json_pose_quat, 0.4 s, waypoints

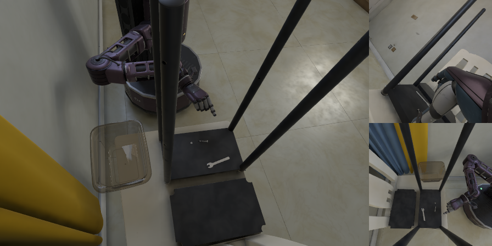R 472 -349 573, 59 -17 -79, 76 -22 61, 59, tips 13 -11 103, 13 86 105, 5 36 62, -8 34 55, -18 33 50. Camera 602 -785 1234, -22 45 -86, 83 55 8
{"arm": {"position": [0.472, -0.349, 0.573], "rotation": [0.260, 0.757, 0.567, 0.195], "gripper": 0.059, "thumb": [0.013, -0.011, 0.103], "index": [0.013, 0.086, 0.105], "middle": [0.005, 0.036, 0.062], "ring": [-0.008, 0.034, 0.055], "little": [-0.018, 0.033, 0.050]}}

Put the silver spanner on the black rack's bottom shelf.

{"done": true}
